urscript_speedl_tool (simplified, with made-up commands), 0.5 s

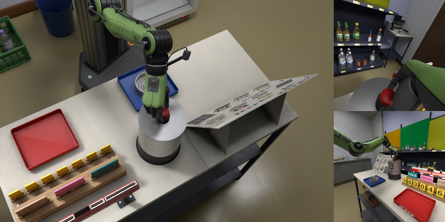R 75 947 503, 25 96 -9, -28 -1 -96, 24, tips 15 20 124, 15 74 126, 6 43 73, -10 41 64. Base. Camera 2058, 8 88 47, 100 -9 0

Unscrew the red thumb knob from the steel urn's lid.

speedl(in_tool([-0.003, 0.000, -0.001, -0.15, 0.54, 0.33]), a=5)
rq_move(193)
set_thumb([0.000, 0.000, 0.000])
set_index([0.000, 0.000, 0.000])
set_middle([0.000, -0.001, 0.002])
set_ring([0.000, 0.000, 0.000])
set_base([0.000, 0.000, 0.000])
